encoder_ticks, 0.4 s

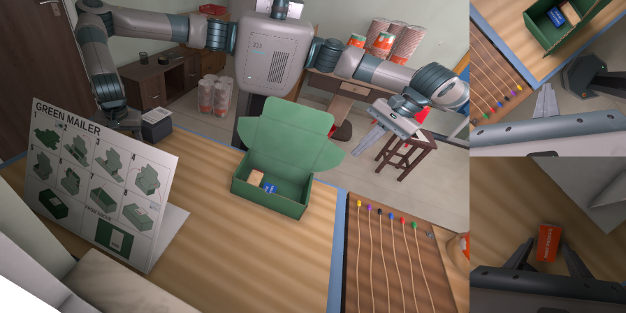R joints 104 64 -118 105 -85 80 21, 525 -441 26, -12 -4 -99, 30 -95 0, 72. L joints 83 69 -66 121 -75 95 8, 478 329 175, 0 -24 -97, -72 -68 17, 0. Torso joints 606. Base. Camera 1070 -40 585, -74 -3 -67, -15 98 13
3235,2774,701,3243,1080,2959,2289,72,2990,2831,1295,3427,1193,3124,2144,0,606,0,0,2048

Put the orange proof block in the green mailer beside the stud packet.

3229,2774,701,3242,1075,2952,2290,72,2990,2831,1295,3427,1193,3124,2144,0,606,0,0,2048
